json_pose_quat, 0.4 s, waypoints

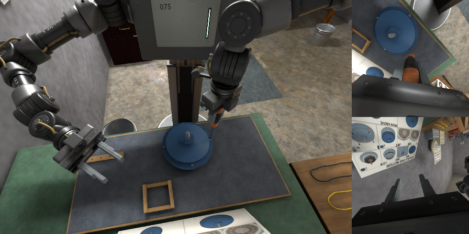R 602 -166 274, 47 88 -6, -88 47 0, 46. L 404 104 216, 1 0 -100, -65 76 -1, 29. Base. Camera 736 9 672, -58 -6 -81, -5 100 -4
{"right": {"position": [0.602, -0.166, 0.274], "rotation": [0.586, -0.374, 0.626, 0.353], "gripper": 0.046}, "left": {"position": [0.404, 0.104, 0.216], "rotation": [0.002, -0.348, 0.938, -0.003], "gripper": 0.029}, "base": [0.000, 0.000, 0.000]}

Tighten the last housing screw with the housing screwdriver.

{"right": {"position": [0.601, -0.167, 0.275]}, "left": {"position": [0.405, 0.104, 0.217], "rotation": [0.002, -0.739, 0.674, -0.001], "gripper": 0.000}, "base": [0.000, 0.000, -0.001]}
